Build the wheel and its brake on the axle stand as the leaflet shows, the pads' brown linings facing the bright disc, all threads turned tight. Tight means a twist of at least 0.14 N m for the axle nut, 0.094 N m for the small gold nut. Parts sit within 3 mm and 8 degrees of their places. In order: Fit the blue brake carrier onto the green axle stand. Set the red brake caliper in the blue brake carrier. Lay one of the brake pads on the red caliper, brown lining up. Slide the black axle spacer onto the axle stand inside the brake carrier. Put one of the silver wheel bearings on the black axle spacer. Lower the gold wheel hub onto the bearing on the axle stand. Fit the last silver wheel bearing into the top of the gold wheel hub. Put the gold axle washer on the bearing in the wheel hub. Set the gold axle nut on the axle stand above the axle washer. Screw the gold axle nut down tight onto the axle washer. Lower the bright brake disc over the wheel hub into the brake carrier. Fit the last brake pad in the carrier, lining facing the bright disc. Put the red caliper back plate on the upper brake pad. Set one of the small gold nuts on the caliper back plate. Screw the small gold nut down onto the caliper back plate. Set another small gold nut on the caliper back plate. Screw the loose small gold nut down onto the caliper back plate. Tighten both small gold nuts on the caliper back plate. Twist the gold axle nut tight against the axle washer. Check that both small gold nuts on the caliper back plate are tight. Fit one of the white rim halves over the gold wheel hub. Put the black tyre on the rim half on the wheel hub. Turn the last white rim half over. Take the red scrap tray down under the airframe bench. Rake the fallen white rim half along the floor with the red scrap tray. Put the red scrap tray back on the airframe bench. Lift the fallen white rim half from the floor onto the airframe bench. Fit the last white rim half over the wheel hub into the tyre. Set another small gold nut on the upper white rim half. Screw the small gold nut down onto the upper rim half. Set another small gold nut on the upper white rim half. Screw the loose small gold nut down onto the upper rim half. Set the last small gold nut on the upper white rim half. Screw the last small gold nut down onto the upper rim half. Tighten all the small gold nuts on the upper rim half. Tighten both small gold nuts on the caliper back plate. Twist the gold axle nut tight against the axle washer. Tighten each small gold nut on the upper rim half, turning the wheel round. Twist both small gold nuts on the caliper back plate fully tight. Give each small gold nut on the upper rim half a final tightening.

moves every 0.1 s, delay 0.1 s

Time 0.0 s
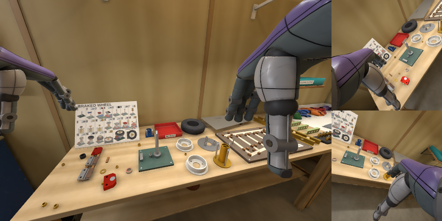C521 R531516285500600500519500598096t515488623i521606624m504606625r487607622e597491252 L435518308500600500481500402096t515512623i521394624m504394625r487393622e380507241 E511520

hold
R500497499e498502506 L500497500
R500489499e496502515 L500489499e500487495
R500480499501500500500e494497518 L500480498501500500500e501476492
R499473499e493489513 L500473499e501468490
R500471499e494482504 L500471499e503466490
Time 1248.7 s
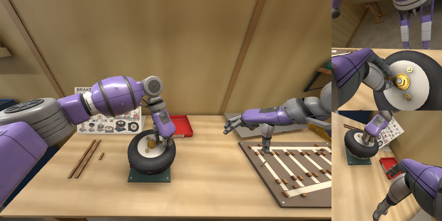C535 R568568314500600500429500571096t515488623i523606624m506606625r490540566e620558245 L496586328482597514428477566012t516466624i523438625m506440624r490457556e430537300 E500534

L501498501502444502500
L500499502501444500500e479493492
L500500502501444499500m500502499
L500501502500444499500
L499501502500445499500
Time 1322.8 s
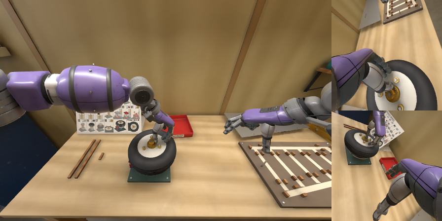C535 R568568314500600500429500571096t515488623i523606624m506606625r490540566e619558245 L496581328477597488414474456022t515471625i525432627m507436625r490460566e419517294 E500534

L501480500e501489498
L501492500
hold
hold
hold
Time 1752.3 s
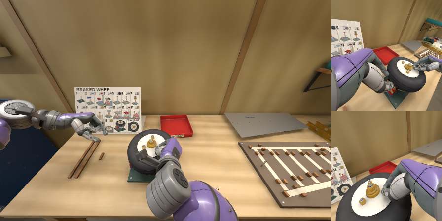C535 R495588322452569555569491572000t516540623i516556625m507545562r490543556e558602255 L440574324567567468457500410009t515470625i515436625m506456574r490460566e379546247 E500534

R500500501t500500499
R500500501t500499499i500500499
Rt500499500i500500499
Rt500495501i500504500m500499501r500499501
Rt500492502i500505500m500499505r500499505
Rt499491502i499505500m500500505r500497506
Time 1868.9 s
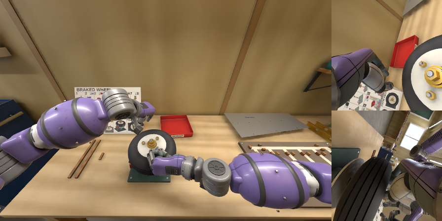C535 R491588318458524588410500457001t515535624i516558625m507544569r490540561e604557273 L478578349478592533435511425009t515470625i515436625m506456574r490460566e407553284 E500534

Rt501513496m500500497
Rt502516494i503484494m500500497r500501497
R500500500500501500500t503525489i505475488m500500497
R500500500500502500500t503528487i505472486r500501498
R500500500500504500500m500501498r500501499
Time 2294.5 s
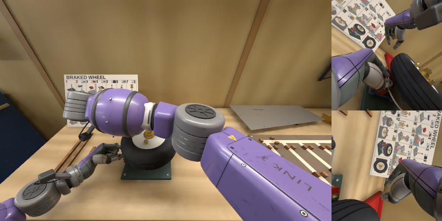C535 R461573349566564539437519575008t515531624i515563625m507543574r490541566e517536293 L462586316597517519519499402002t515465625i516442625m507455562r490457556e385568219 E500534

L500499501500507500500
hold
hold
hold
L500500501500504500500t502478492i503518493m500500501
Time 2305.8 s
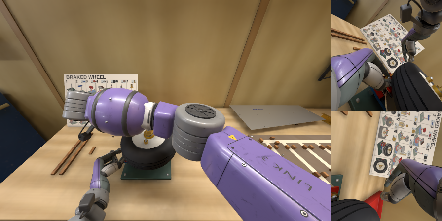C535 R461572349566564539437519575008t515531624i515563625m507543574r490541566e517536293 L463586315556518581582498443000t515464624i516443625m506456564r490457556e401587214 E500534

L498500502500514500500
L497500502500516500500
L498500501500515500500
L498500501500512500500
hold
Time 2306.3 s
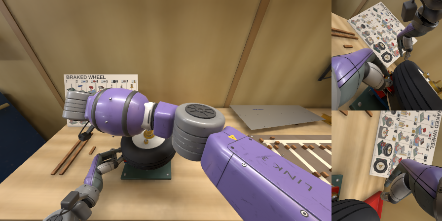C535 R461572349566564539437519575008t515531624i515563625m507543574r490541566e517536293 L463586315573517567568498427000t515464625i516443625m506456564r490457556e389575216 E500534

hold
L500500500500501500500
hold
hold
L499500500500504500500
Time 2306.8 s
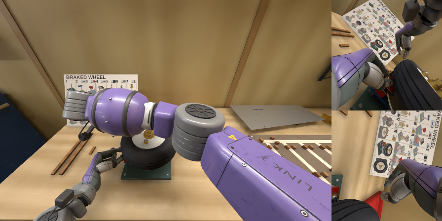C535 R461572349566564539437519575008t515531624i515563625m507543574r490541566e517536293 L463586315576517562564498423000t516464625i516443625m506456564r490457556e387572217 E500534

L499500501500508500500t504464482i506531483m500499499r500499500
L499500502500513500500
L498500502500516500500
L498500502500515500500
L499500501500511500500
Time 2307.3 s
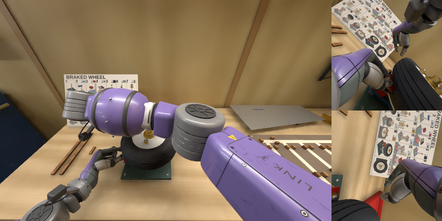C535 R461572349566564539437519575008t515531624i515563625m507543574r490541566e517536293 L462586315585517549550498414001t516464625i516443625m506455563r490457556e384565218 E500534

L499500500500506500500
hold
hold
L500499500500504500500
L500500501500508500500
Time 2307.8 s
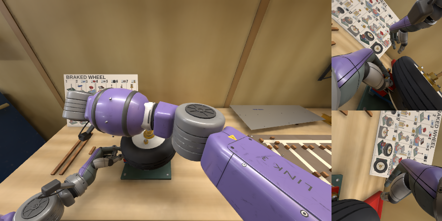C535 R461572349566564539437519575008t515531624i515563625m507543574r490541566e517536293 L462586315590517541542498409001t516465625i516443625m506455563r490456556e383564218 E500534

L500500502500513500500
L499500502500516500500
L499500502500515500500
L500500501500511500500
L500499500500506500500
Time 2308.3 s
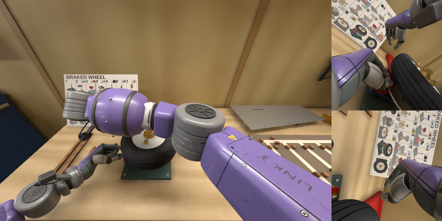C535 R461572349566564539437519575008t515531624i515563625m507543574r490541566e517536293 L462586316596517521522498402001t516465625i516443625m506455563r490456556e384567218 E500534

hold
L500500499500501500500
hold
hold
L500500500500504500500
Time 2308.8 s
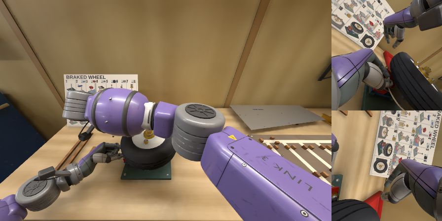C535 R461572349566564539437519575008t515531624i515563625m507543574r490541566e517536293 L462586316597518516517498401001t516465625i516443625m506455563r490456556e385568219 E500534

L500500501500508500500
L500500502500513500500
L500500502500516500500
L500500502500515500500
L498499502500511500500
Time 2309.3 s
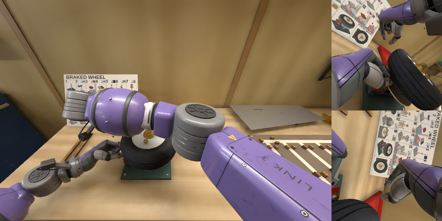C535 R461572349566564539437518575008t515531624i515563625m507543574r490541566e517536293 L463586315598517497497498400000t516461624i516443625m506455563r490456556e387572223 E500534

L494499503500505500500t502469484i506531483
hold
hold
Lt502477489i504524488
Lt500492497i501509497
Lt500501500i499500500
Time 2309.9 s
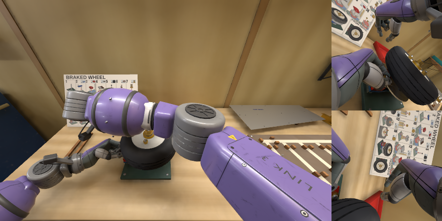C535 R461572349566564539437518575008t515531624i515563625m507543574r490541566e517536293 L464586315598517490490498401000t515460623i517443625m506455563r490456556e388573227 E500534

Li499499500
Lt500500499i500499499
Lt500500499i500499499
Lt500503499i500498499m500500502r500501501
Lt500504500i500497500m500499504r500502505
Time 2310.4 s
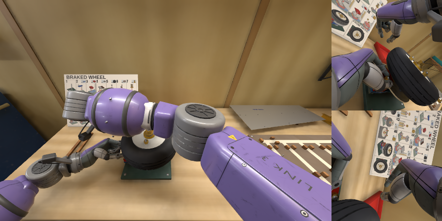C535 R461572349566564539437519575008t515531624i515563625m507543574r490541566e517536293 L463586316598517490490498401004t515466624i516438625m506455563r490457556e388573227 E500534

Lt500504500i499497500m500501504r500501505
Li499499500m500502507r500501505
Li500501500m500501505r500501505
L500499499500496500500m500499504
L500499498500492500500m500500502r500501503e496494489
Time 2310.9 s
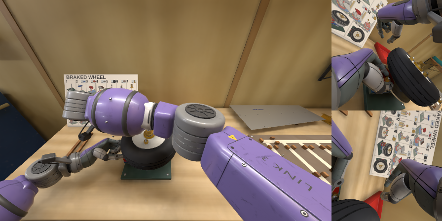C535 R461572349566564539437519575008t515531624i515563625m507543574r490541566e517536293 L462586316598517491491498400009t515470624i515436625m506456571r490459564e388573227 E500534

L500500497500485500500m500501503
L500501497500479500500m500500502
L501500496500477500500m500500502
L501499495501478500500
L501500496501482500500
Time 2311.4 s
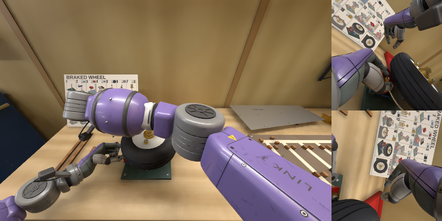C535 R461572349566564539437519575008t515531624i515563625m507543574r490541566e517536293 L462586315596518522523498403009t515470624i516437625m507456574r490460566e385567219 E500534

L500501498500487499500e496493501
L500501500500493499500
hold
hold
hold
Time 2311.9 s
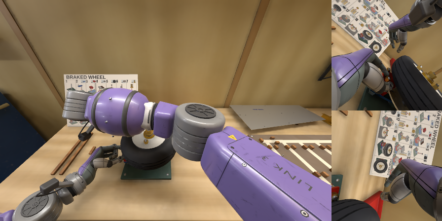C535 R461572349566564539437519575008t515531624i515563625m507543574r490541566e517536293 L462586315591517537538499407009t515470624i516437625m507457574r490460566e382563219 E500534

L500500500499500500500t500499500i500502500
Lt500497500i500504500
L499499500499500500500
Lt500497500i500504500
Lt500497500i501504500
Li500501500
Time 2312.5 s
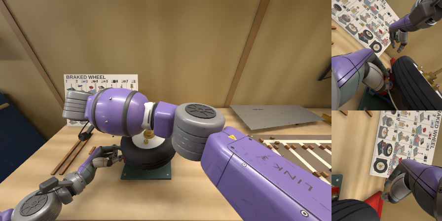C535 R461572349566564539437519575008t515531624i515563625m507543574r490541566e517536293 L462586315591517537538497408004t515467624i516440625m507457574r490460566e382562219 E500534

Lt500496499i501506498
Lt502484494i503518492m500500497r500500498
Lt504472488i506529486r500500497
Lt504469485i507532483m500500497r500500497
L500500500m500500497r500500497
Lt504469485m500500497r500500497
Lm500500497r500500497
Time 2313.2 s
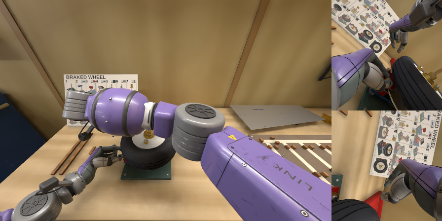C535 R461572349566564539437519575008t515531624i515563625m507543574r490541566e517536293 L462586315591517537538497408000t515465623i516443625m507456571r490460562e382562219 E500534

Lm500500497r500500497
hold
Lm500500497r500499498
L500500500500503500500
L500500501500506500500m500500497r500499498
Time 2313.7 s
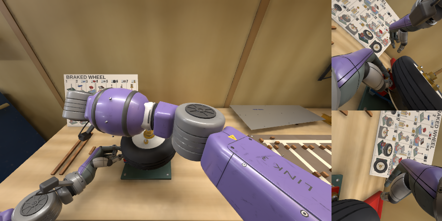C535 R461572349566564539437519575008t515531624i515563625m507543574r490541566e517536293 L462586315591517537538497407000t515465623i516443625m507456566r490459558e382562219 E500534

L500500502500510500500
L500500502500512500500
L500500502500512500500m500499499r500498499
L500500501500509500500
L500500500500505500500
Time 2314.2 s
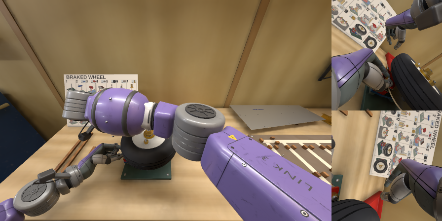C535 R461572349566564539437519575008t515531624i515563625m507543574r490541566e517536293 L462586316596517520521497402001t516465624i516443625m507455563r490457556e384566219 E500534

L500500500
hold
hold
L500500500500503500500
L500500501500507500500
L500500502500511500500
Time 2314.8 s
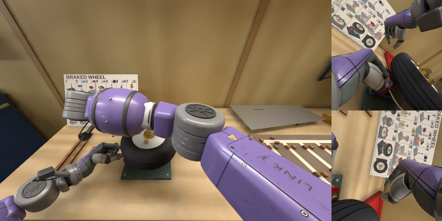C535 R461572349566564539437519575008t515531624i515563625m507543574r490541566e517536293 L462586316597517517517497402001t516465624i516443625m507455563r490457555e385568219 E500534

L501500502500513500500
L501500502500512500500
L502500501500508500500
L505500500500505500500t504476489i504522489
Lt503484494i503515493r500501501
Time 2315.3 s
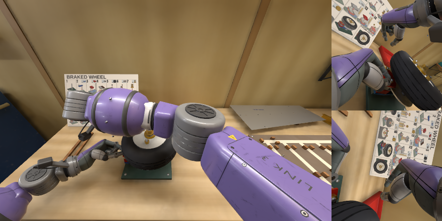C535 R461572349566564539437519575008t515531624i515563625m507543574r490541566e518536293 L461586316599517499499497400000t515459621i517450622m507455563r490457555e388572223 E500534

Lt502490496i502510495m500500502r500501502
L507500499t501499501i499498501m499501511r500503510
Lm499501509r500502508
L504500499m500501505r500501504e498497501
L501500500t502498500m500500499
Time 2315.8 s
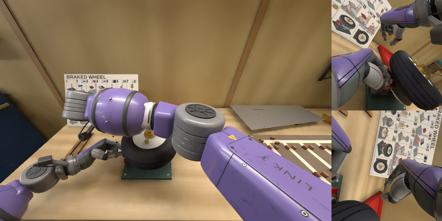C535 R461572349566564539437519575008t515531624i515563625m507543574r490541566e517536293 L461586316598517497497497400000t514459622i517448624m506456571r490460563e388572224 E500534

L499500500i501502499r500500498
L497499500m500500498
L497499500i500503499
Lt501497499i500503499m500500498r500499499
Lt501495499i500505499m500500498r500499498
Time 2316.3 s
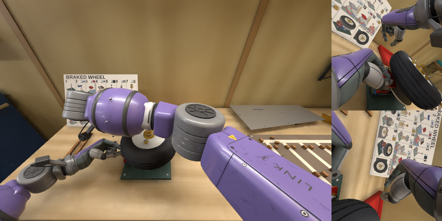C535 R461572349566564539437519575008t515531624i515563625m507543574r490541566e517536293 L459586316598517497497497400000t515459623i517447624m506456570r490460562e387571223 E500534

Lt500503502i499496502m500500505r500501504
Lt501500502i500500502r500501505
L500500500500499500500t500506501i499494501m500500502
L500500498500492500500t500510500i499491499m500500501
L499500496500485500500i499490499
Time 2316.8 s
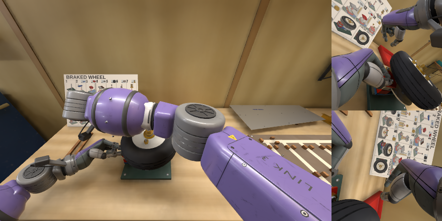C535 R461572349566564539437519575008t515531624i515563625m507543574r490541566e517536293 L459586316598517497498497400000t515461625i516445626m506457573r490460566e387571223 E500534

L500500494500482500500
L500500494500481500500
L501500494500481500500
L501500495500483500500
L501500497500490500500
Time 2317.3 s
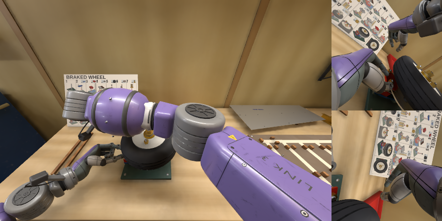C535 R461572349566564539437519575008t515531624i515563625m507543574r490541566e517536293 L459586314595518527528497404010t515471624i515436625m506457574r490460566e383565215 E500534

hold
hold
hold
R499500499 L502500501
R499500498 L505500502501500500500
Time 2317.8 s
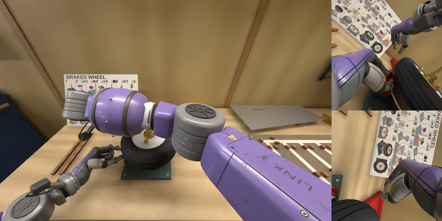C535 R461572349566564539437519575008t515531624i515563625m507543574r490541566e517536293 L459586314592518535536497407010t515471624i515436625m506457574r490460566e382562215 E500534

R499500498 L507500502502500500500
R499500498 L507500502
R499500498 L506500501501500501500
R499500498 L504500501501500501500
hold
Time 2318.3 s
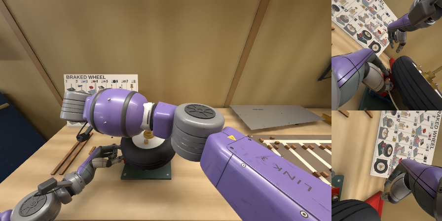C535 R461572348566564539437519576008t515531624i515563625m507543574r490541566e517536293 L462586315592517536536500407010t515471624i515436625m506457574r490460566e383563218 E500534

hold
hold
L500501500t500495500i500504500
L500501499
Lt500495500i500504500
Lt500501500i500504500
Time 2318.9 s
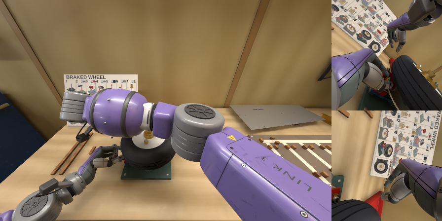C535 R461572348566564539437519575008t515531624i515563625m507543574r490541566e517536293 L462586315592517536536500407005t515467625i515439625m506457574r490460566e383564218 E500534

Lt500501500i500504500
Li500504500
Lt501487496i502511496m500500499r500500499
Lt503474490i504522489m500500497r500500497
Lt504465484i506531483
Lt504467485i505530483m500500497r500500497
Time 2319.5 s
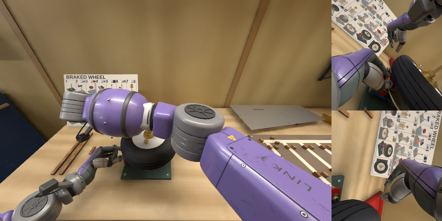C535 R461572348566564539437519575008t515531624i515563625m507543574r490541566e517536293 L462586315592517536536500407000t516465624i518443625m506457572r490460564e383564218 E500534

Li504530483m500500497r500500497
Lt504468484m500500497r500500497
Lm500500497r500500497
L500500500
Lm500500497r500499497
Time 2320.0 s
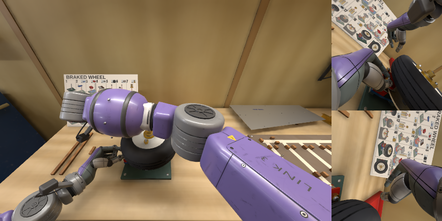C535 R461572348566564539437519575008t515531624i515563625m507543574r490541566e517536293 L462586315592517536536500407000t515465624i516443625m507456567r490460559e383564218 E500534

hold
L500500500500502500500m500500497
L500500501500505500500r500499499
L500500502500507500500
L500500502500508500500m500499499r499499499
L500500501500507500500
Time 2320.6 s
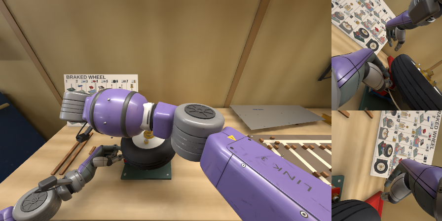C535 R461572348566564539437519575008t515531624i515563625m507543574r490541566e517536293 L463586315594517529530500405000t515465624i516443625m507456564r490458556e383565218 E500534

L500500501500506500500
hold
hold
hold
L501500500500503500500
L501500501500505500500
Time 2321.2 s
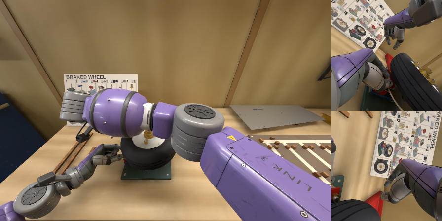C535 R461572348566564539437519575008t515531624i515563625m507543574r490541566e517536293 L463586315596517523524500403001t515465624i516444624m507455563r489457556e385568217 E500534

L501500501500507500500
L501500501500509500500
L501499501500508500500t504466484i506529485r500499500
L501499501500506500500
hold
